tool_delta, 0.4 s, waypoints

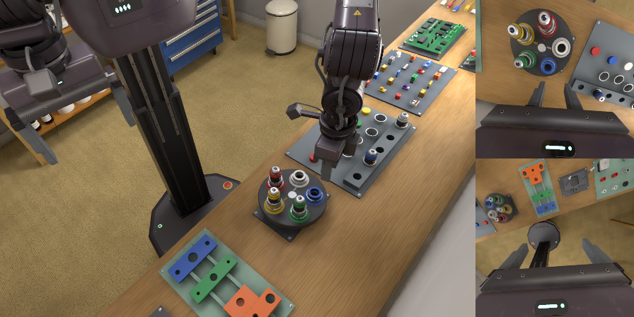R -250 323 336, 0 100 0, -83 0 -55, 110. L 145 588 452, 0 100 -1, 50 0 87, 38. Base. Camera 1581, -8 76 64, 99 10 0

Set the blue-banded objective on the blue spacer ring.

R499500500500500500500 L464588500500500400500 B500500500
